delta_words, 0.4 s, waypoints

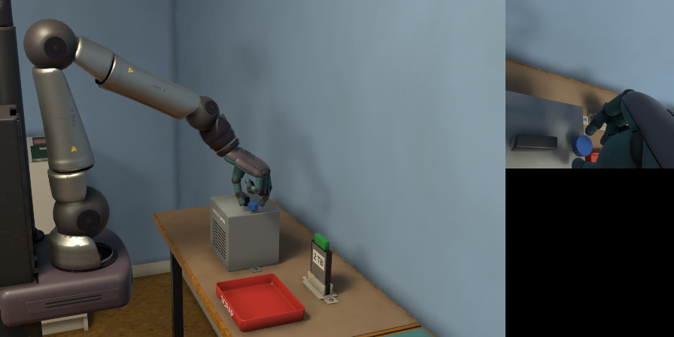R 5 485 1334, -1 100 0, 100 1 -8, 18, tips 15 23 124, 15 70 125, 6 43 74, -10 40 66, -21 40 59. Camera 1493, 0 29 96, 100 -1 0

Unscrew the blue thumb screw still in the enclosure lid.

R right 2 cw 52 open 1t500499500i500499500m500500501r500500500l500500500
